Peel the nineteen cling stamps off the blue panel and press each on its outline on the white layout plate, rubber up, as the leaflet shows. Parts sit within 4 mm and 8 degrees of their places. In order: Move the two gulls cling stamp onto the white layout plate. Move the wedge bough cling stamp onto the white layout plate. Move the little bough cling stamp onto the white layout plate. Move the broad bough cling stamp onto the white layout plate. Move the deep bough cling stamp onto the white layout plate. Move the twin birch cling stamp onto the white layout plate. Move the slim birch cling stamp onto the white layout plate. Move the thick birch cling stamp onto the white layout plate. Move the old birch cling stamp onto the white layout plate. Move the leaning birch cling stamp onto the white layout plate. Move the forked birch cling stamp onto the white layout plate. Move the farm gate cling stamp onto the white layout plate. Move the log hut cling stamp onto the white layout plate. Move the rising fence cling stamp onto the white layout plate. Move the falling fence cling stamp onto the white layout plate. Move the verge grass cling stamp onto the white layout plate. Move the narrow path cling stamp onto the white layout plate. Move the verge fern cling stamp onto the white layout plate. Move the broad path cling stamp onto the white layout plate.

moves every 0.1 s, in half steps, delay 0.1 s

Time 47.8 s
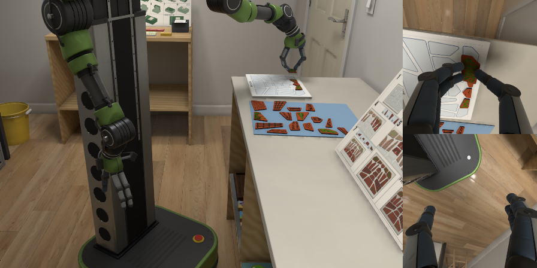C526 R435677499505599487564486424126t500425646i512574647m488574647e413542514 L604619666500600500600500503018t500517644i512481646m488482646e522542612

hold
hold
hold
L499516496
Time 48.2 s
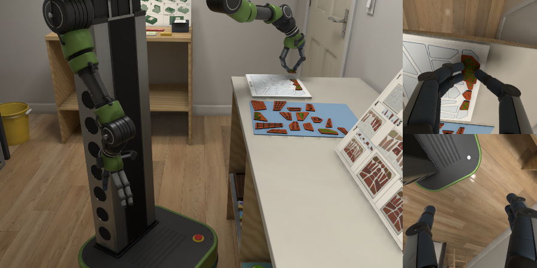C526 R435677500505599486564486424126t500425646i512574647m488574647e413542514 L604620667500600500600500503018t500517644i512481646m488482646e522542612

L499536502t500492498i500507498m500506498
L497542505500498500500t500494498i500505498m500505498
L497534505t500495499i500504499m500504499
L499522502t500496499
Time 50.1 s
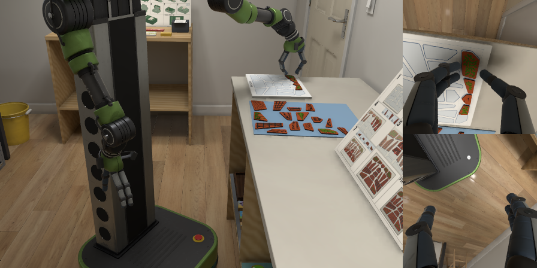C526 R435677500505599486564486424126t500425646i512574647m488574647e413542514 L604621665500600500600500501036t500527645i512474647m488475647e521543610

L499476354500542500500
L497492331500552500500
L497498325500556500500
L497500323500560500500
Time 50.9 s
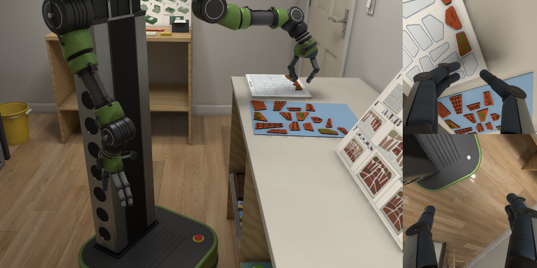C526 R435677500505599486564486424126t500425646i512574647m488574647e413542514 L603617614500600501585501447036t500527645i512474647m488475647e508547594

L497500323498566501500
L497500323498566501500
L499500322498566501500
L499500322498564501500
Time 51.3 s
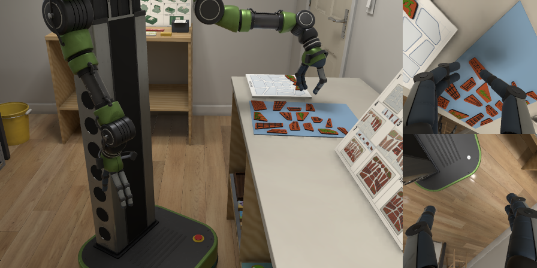C526 R435677500505599486564486424126t500425646i512574647m488574647e413542514 L603617583500600502558501419036t500527645i512474647m488475647e508547591

L501500322498562501500
L499500322496562501500
L500500326496560501500
L500508343496552501500
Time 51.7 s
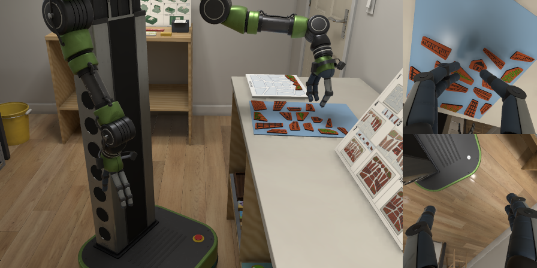C526 R435677500505599486564486424126t500425646i512574647m488574647e413542514 L603617553500600502524502403036t500527645i512474647m488474647e516546587

L498520366498542501500
L499532409498528499500
L499538449498516499500
L499528482
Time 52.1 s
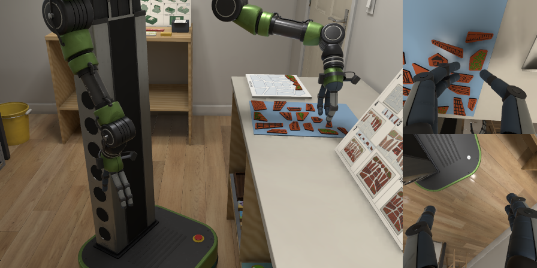C526 R436677500505599486564486424126t500425646i512574647m488574647e413542514 L603620529500600501497501400036t500527645i512474647m488475647e526542579

hold
hold
L498498501500500500500
hold
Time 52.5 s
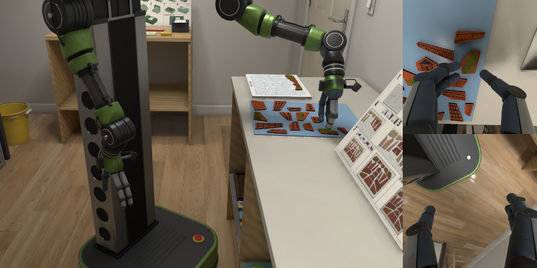C526 R435677500505599486564486424126t500425646i512574647m488574647e413542514 L603624527500600500495500400036t500527645i512474647m488474647e528541577

hold
L498514501
L497526503
L497530503
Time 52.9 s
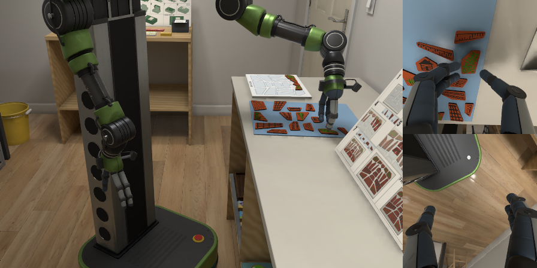C526 R435677500505599486564486424126t500425646i512574647m488574647e413542514 L603625527500600500495500400036t500527645i512474647m488474647e529541577

L497524503
L496514501
hold
hold
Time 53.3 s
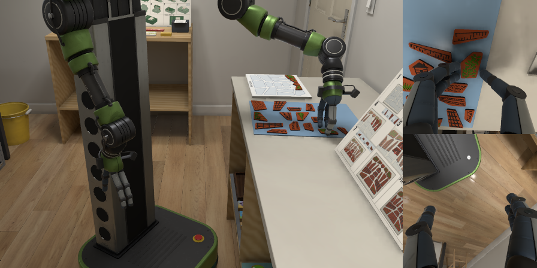C526 R436677500505599486564486424126t500425646i512574647m488574647e413542514 L602629527500600501494501400036t500527645i512474647m488474647e530541576

hold
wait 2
Lt500496500i500505500m500505500
hold
Lt500496500i500505500m500505500
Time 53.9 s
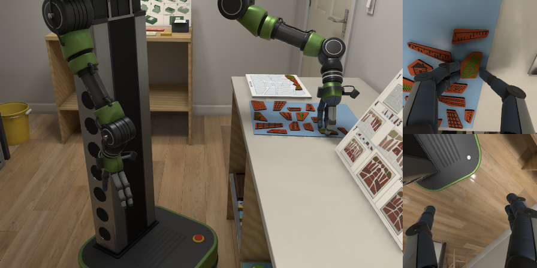C526 R435677500505599486564486424126t500425646i512574647m488574647e413542514 L602630527500600500495500400032t500525645i512476647m488477647e530541576

Lt500496500i500499500m500501500
Lt500496501i500499500m500499500
Lt500496500m500499500
Lt500497499i500505499m500505499
Lt500496498i500507498
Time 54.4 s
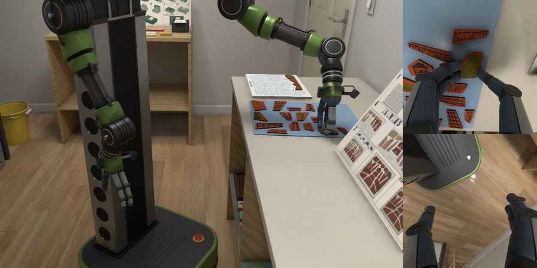C526 R435677500505599486564486424126t500425646i512574647m488574647e413542514 L602629527500600500495500400027t500521646i512476647m488477647e530541576

Lt500496498i500508498m500507498
L498498501i500506499
L498498501t500497499m500505499
Lt500497499i500504499m500504499
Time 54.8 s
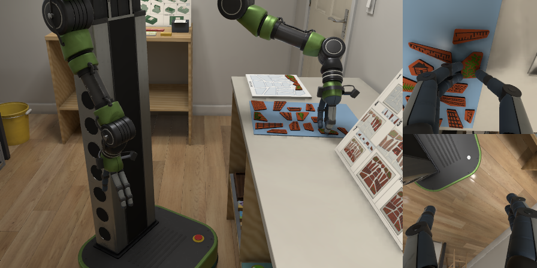C526 R435677500505599486564486424126t500425646i512574647m488574647e413542514 L602629527500600500495500400020t500518644i512480646m488481646e530541576

L499496498t500497499i500505499m500504499
L499494498t500496499
L498484501t500495499i500505499m500505499
L499470502500502500500t500494498i500506498m500506498
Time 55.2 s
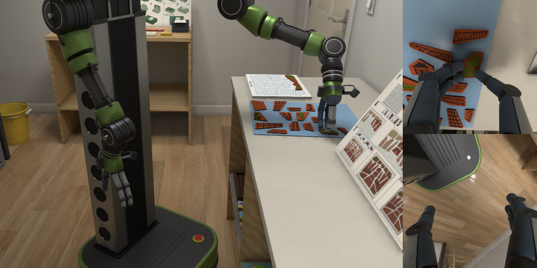C526 R436677500505599486564486424126t500425646i512574647m488574647e413542514 L602629527500600501495501400018t500517644i512482646m488483646e530541576

L498452517499510498500t500493497
L498438540499522498500t500492497i500507498m500507498
L500442579501540498500t500491497
L499462620503562495500i500508497m500508497
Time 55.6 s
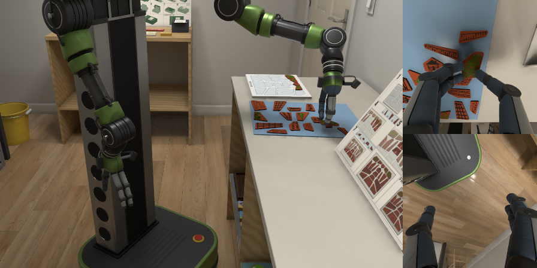C526 R435677500505599486564486424126t500425646i512574647m488574647e413542514 L602621531501600500487500401018t500517644i512482646m488483646e527542578

L501482651505578495500
L499494668505586495500
L500498672506586492500
L498500672508586483500
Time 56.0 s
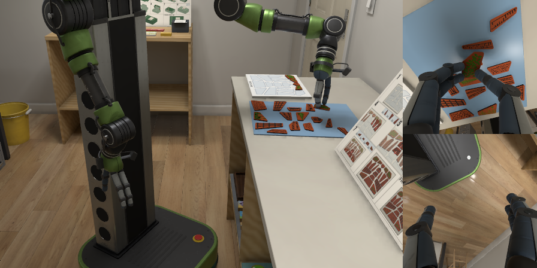C526 R436677500505599486564486424126t500425646i512574647m488574647e413542514 L603617559506600501440505420018t500518644i512482646m488483646e526543586

L496500673512584476500
L494500671518582473500
L494498671522582475500
L495498671526580483500
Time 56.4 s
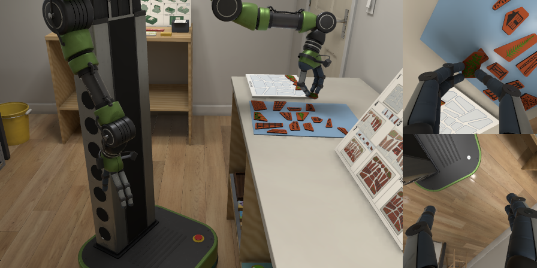C526 R436677500505599486564486424126t500425646i512574647m488574647e413542514 L603617585520598501414518452018t500518644i512482646m488483646e523544591

L497504660526576495500
L500510643523568510500
L502518609516552521500
L504524571508534523500
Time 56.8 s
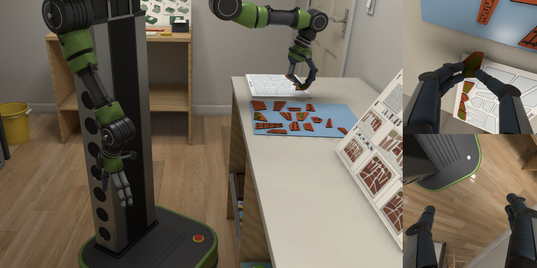C526 R435677500506599486564486424126t500425646i512574647m488574647e413542514 L603618611523597504403524495018t500518644i512482646m488483646e522544595

L501522537503518520500
hold
hold
L498498501
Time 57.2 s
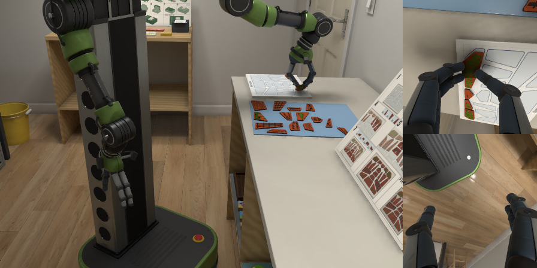C526 R436677500505599486564486424126t500425646i512574647m488574647e413542514 L603622618514599504401513507018t500518644i512482646m488483646e531541598

L498498501500500500500
hold
hold
L502514499495498514500t500492497i500507498m500507498
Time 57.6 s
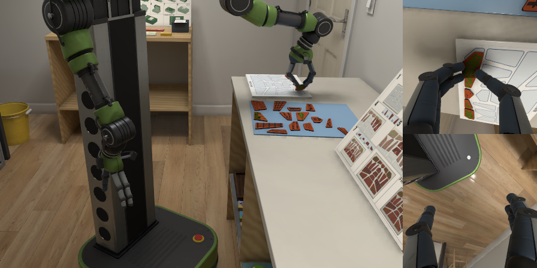C526 R435677500505599486564486424126t500425646i512574647m488574647e413542514 L603622618513599504401513507018t500518644i512482646m488483646e532541598

L504524499492496525500t500493497i500505498m500505498
L506528498492496525500t500495498i500504499m500504499
L502522499496498516500
L500518500t500496499i500503499m500503499
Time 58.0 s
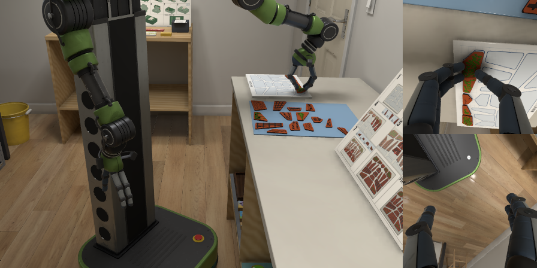C526 R436677500505599486564486424126t500425646i512574647m488574647e413542514 L604626618502600500400502505018t500518644i512482646m488483646e541536600

L496512501t500497499
hold
L496506499t500497499
Li500502500m500502500
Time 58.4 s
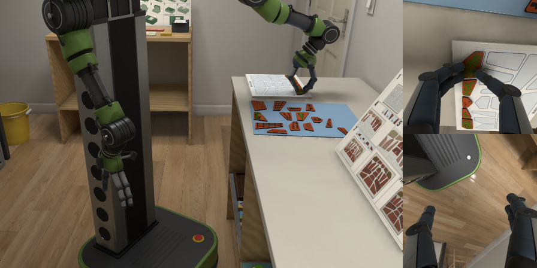C526 R435677500506599486564486424126t500425646i512574647m488574647e413542514 L604627618501600500400501505018t500518644i512482646m488483646e545534601

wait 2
Lt500498500i500501500m500501500
L496504499t500502500i500498500m500498500
Lt500505501i500495501m500494501
Lt500507501i500494501m500493501
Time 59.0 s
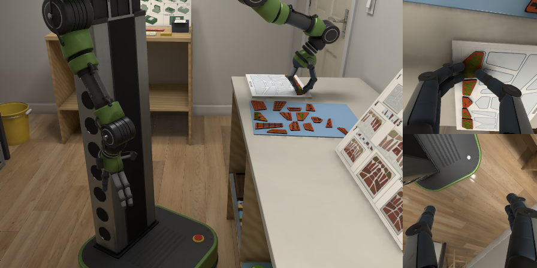C526 R435677500505599486564486424126t500425646i512574647m488574647e413542514 L604627618500600500400500505019t500518644i512482645m488483645e545534601

Lt500508502i500493501m500493501
Lt500509502i500496500m500497500
L494502500t500509502i500499500m500499500
L494500500t500510502
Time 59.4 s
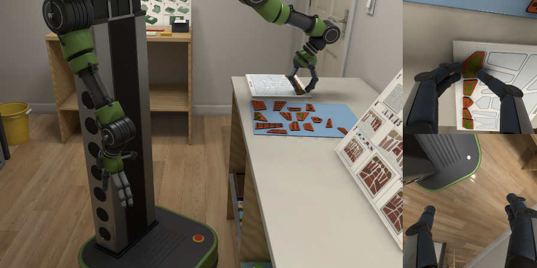C526 R436677500505599486564486424126t500425646i512574647m488574647e413542514 L604627618500600500400500505029t500522644i512476646m488476646e546534601

L496490499
L496476499501500496500t500500501
L495464495504500482500t500497500
L493456489508500467500t500496499
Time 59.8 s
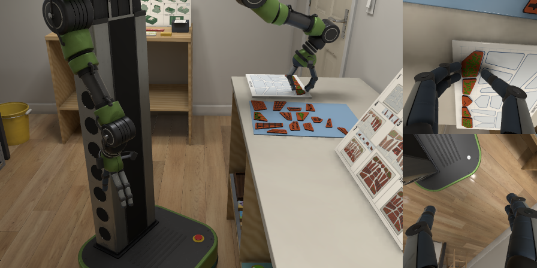C526 R436677500505599486564486424126t500425646i512574647m488574647e413542514 L604625618503600501400503505035t500528646i512476646m488476646e541536600

L482454461507498457500t500497499
L467458416501498458500
L454470374495498466500
L449482346488500478500
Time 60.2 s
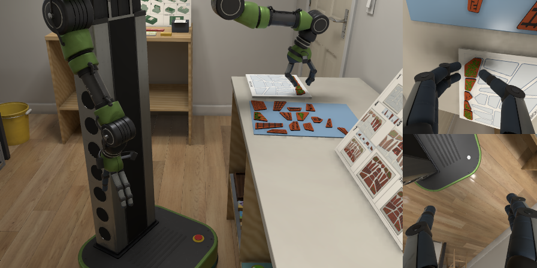C526 R435677500505599486564486424126t500425646i512574647m488574647e413542514 L601618610524597503403524504032t500525645i512476646m488476646e524544595

L449494338485504490500
L450500335483506498500
L450502335484506502500
L450502333485508504500
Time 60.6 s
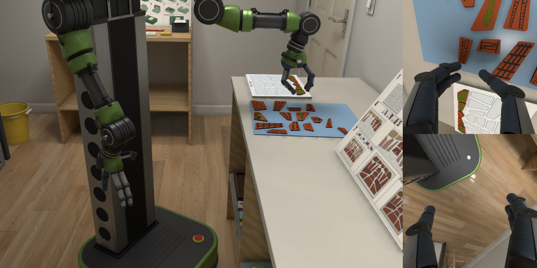C526 R435677500505599486564486424126t500425646i512574647m488574647e413542514 L593617582530595496405530504032t500525645i512476646m488476646e508547590

L448500334487508507500
L448500334488508509500
L453506345493506514500
L460518364502506522500
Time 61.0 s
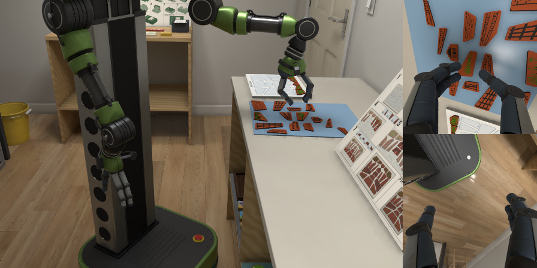C526 R435677500505599486564486424126t500425646i512574647m488574647e413542514 L584617554526596489404527506032t500525645i512476646m488476646e506547588

L473530398507504527500
L486538438511502526500
L494532470509500518500
L497518490
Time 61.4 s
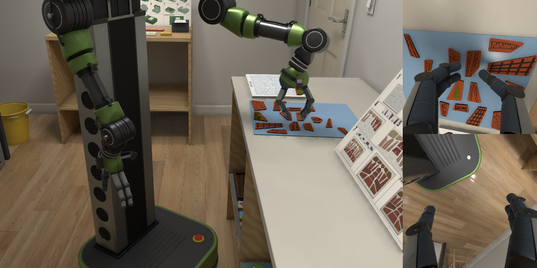C526 R435677500505599486564486424126t500425646i512574647m488574647e413542514 L580623537512599493401513509032t500525645i512476646m488476646e515545581

L498506499
hold
hold
hold
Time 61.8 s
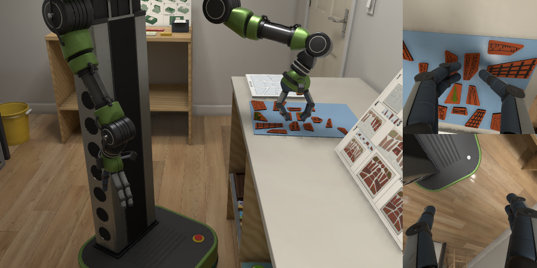C526 R435677500505599486564486424126t500425646i512574647m488574647e413542514 L579624537510599494401510509032t500525645i512476646m488476646e518544579

L501514498505502511500
L501526498511502518500
L501530498511500518500
L499524498507500513500
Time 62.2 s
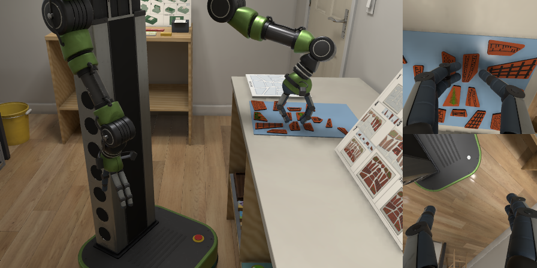C526 R435677500505599486564486424126t500425646i512574647m488574647e413542514 L579627537503600498401504510032t500525645i512476646m488476646e522543577

L498514501503500505500
hold
hold
hold
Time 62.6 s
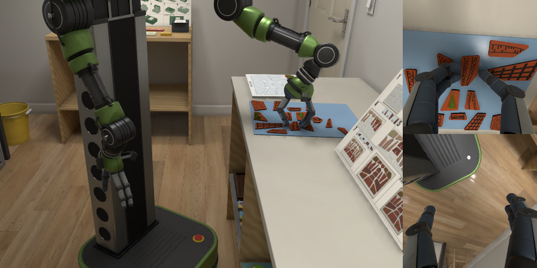C526 R436677500505599486564486424126t500425646i512574647m488574647e413542514 L579630536500600500400500510032t500525645i512476646m488476646e527541574

hold
hold
hold
Lt500496500i500504500m500504500
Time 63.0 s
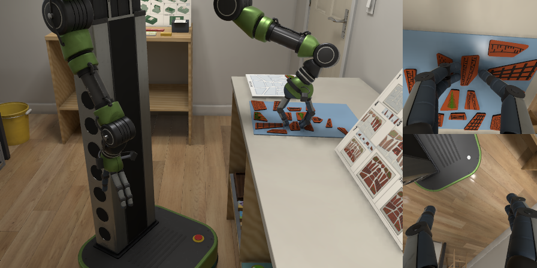C526 R435677500505599486564486424126t500425646i512574647m488574647e413542514 L579630536500600500400500510032t500525645i512476646m488476646e527541574

Lm500505500
L498498501t500496500i500504500
Lt500496500i500499500m500499500
Lt500499500i500502500m500502500
Lt500496498i500505498m500505498
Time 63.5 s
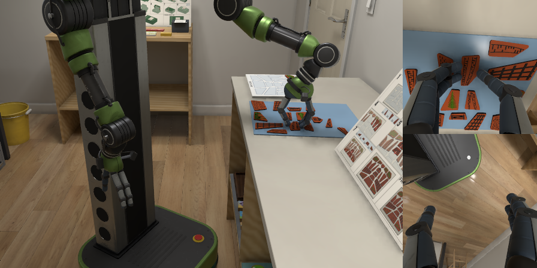C526 R436677500505599486564486424126t500425646i512574647m488574647e413542514 L579629536500600500400500510026t500521646i512478647m488478647e527541574

Lm500506498
Lt500496499i500505499m500506499
hold
Lt500497499m500504499
L496498501t500496499i500504499m500505499
Lt500495499i500505499m500506499
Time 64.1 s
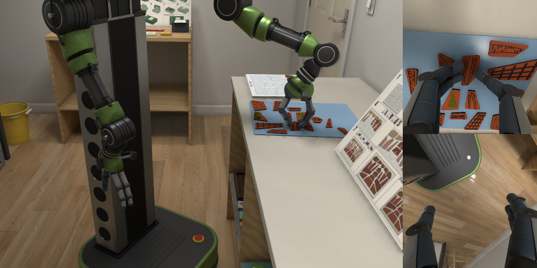C526 R435677500505599486564486424126t500425646i512574647m488574647e413542514 L580629536500600500400500510018t500516644i512482646m488482646e527541574

Lt500495499i500505499m500506499
L498496501t500494498i500506498m500506498
L498492501m500507498
L499478502494500493500t500493497i500507498
L498462507490502484500t500492497m500508498
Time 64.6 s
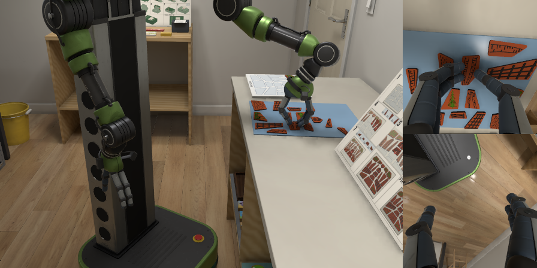C526 R436677500505599486564486424126t500425646i512574647m488574647e413542514 L579628536500600500400500510017t500516644i512482646m488483646e527541574

L497446528481508468500t500491496i500508497m500508497
L498438554478518456500
L500448601488532456500
L506466641505544464500
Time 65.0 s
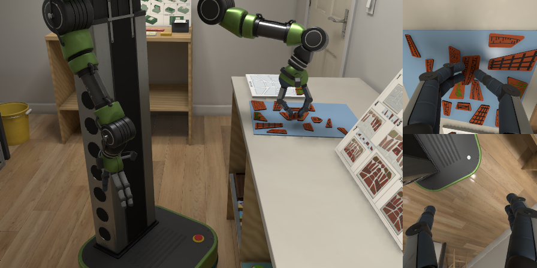C526 R435677500505599486564486424126t500425646i512574647m488574647e413542514 L580620541518598489403520515017t500516644i512483646m488483646e514546582

L511486667520550474500
L513496676529550484500
L514502678534550495500
L514504678535548507500
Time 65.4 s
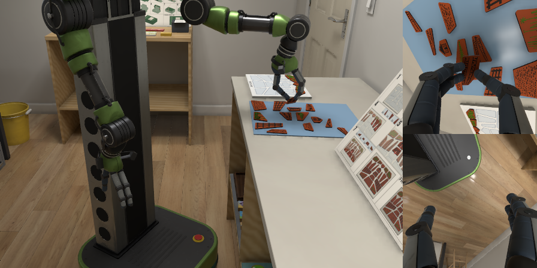C526 R435677500506599486564486424126t500425646i512574647m488574647e413542514 L582617569530595491415531543017t500516644i512483646m488483646e499548590

L516504680532550520500
L516502680525550531500
L517502682517554539500
L517500682510556539500
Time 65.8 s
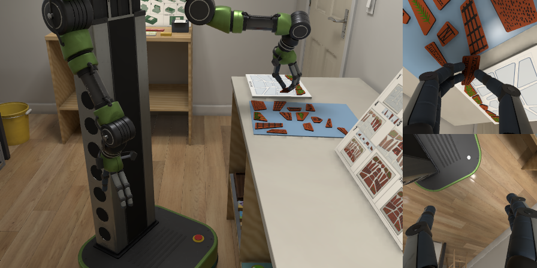C526 R435677500506599486564486424126t500425646i512574647m488574647e413542514 L584617599517599499430513570017t500516644i512483646m488483646e501548590

L517500682506558530500
L515500682505560517500
L513500683504564507500
L512500679504568501500
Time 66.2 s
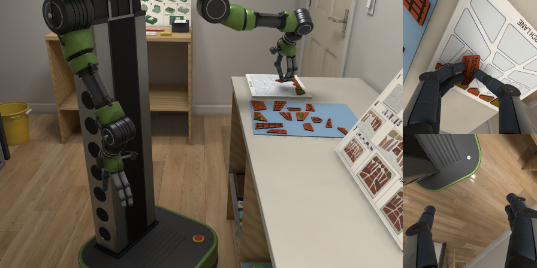C526 R436677500505599486564486424126t500425646i512574647m488574647e413542514 L588618634500600498461502592017t500516644i512483646m488483646e513546595

L508502665504566499500
L509508644504560499500
L507518606504544499500
L506526569504528499500
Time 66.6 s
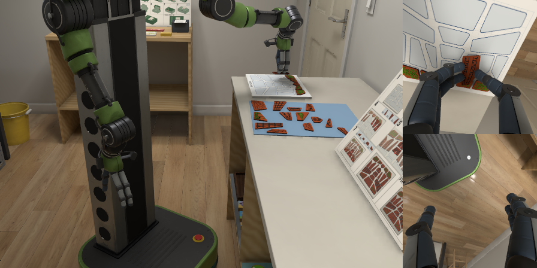C526 R435677500505599486564486424126t500425646i512574647m488574647e413542514 L589619659500600499495501600017t500516644i512483646m488483646e516545601

L502522532502514499500
hold
L499502502
hold
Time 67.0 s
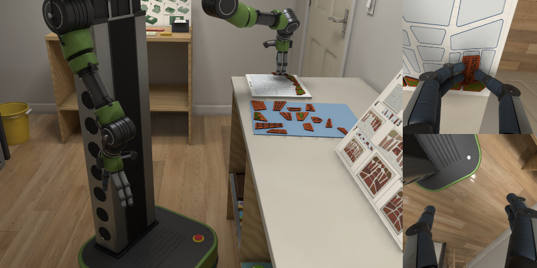C526 R436677500505599486564486424126t500425646i512574647m488574647e413542514 L590622663500600499502501600017t500516644i512483646m488483646e518545603

hold
L496510499t500493498i500506498m500506498
L494520500t500495498i500505498m500505498
L494526500t500496499i500504499
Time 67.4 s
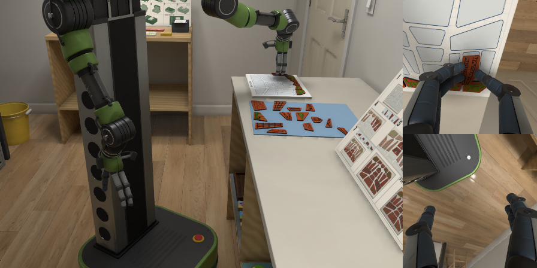C526 R435677500505599486564486424126t500425646i512574647m488574647e413542514 L589624663500600499501501600017t500516644i512483646m488483646e518545603

L496524499i500503499m500504499
L498518499t500497499m500503499
L498514499i500502499
hold
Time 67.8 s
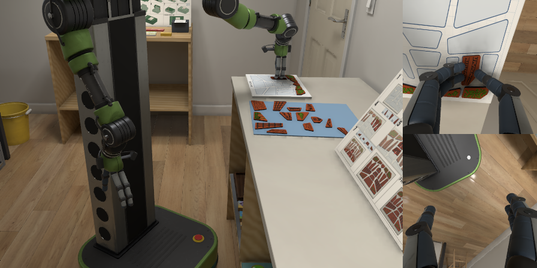C526 R435677500505599486564486424126t500425646i512574647m488574647e413542514 L589627663500600499501501600017t500517644i512483646m488483646e518544603

hold
L500506500t500498500m500502500
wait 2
Li500501500
Lt500500499i500501500m500501500
Lt500503501i500498501m500498501
L500504500t500505501i500496501m500496501
Lt500506501m500495501
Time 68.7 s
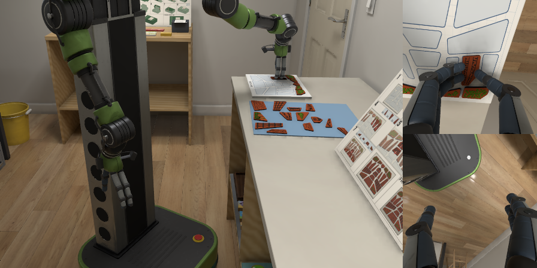C526 R435677500506599486564486424126t500425646i512574647m488574647e413542514 L589627663500600500501500600017t500517644i512483646m488483646e519544604

L500504500502500499500t500507501i500495501
Lt500506502m500494502
L499502498t500502501m500494502
L499498498t500499500i500499500m500494502
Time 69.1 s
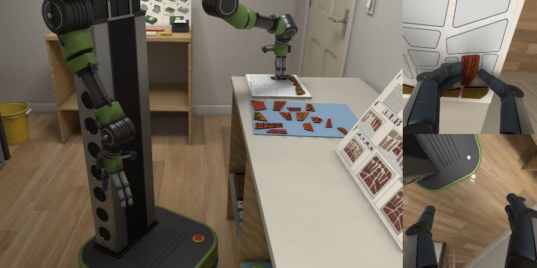C526 R435677500506599486564486424126t500425646i512574647m488574647e413542514 L589627664500600500502500600027t500524646i512478646m488481645e518544603

L499484496i500501500m500494502
L500466494500502500500i500501500m500499500
L503448472500512500500m500502500
L507442442500524500500m500502499
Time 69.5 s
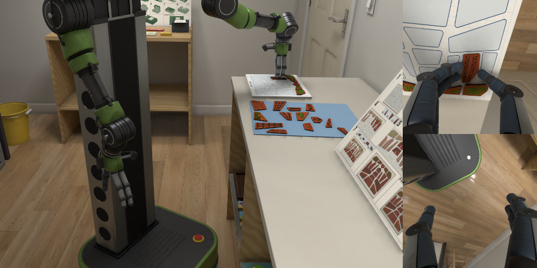C526 R436677500505599486564486424126t500425646i512574647m488574647e413542514 L589624663500600500502500600028t500523645i512479646m488476647e518545603

L515454399500542500500
L520474362500558500500m500501500
L525492338500570500500
L527498329500574500500
